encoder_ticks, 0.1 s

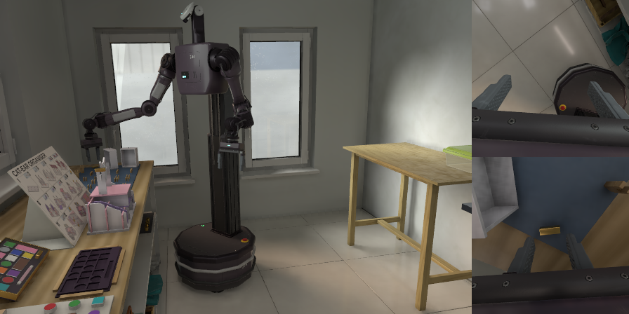R joints 20 18 34 55 -22 -81 -101, 471 -521 805, 0 1 -100, 100 -9 -1, 45. L joints -31 -9 43 116 -61 -68 30, 245 369 832, 17 3 -99, 17 -99 0, 110. Torso joints 850. Base. Camera 1452 1428 1251, -74 -63 -22, -64 77 -3
2271,2252,2433,2676,1802,1126,900,45,1700,1951,2534,3369,1352,1279,2394,110,850,0,0,2048

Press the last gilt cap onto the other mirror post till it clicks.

2273,2258,2421,2650,1809,1151,900,45,1700,1951,2534,3369,1352,1279,2394,110,850,0,0,2048
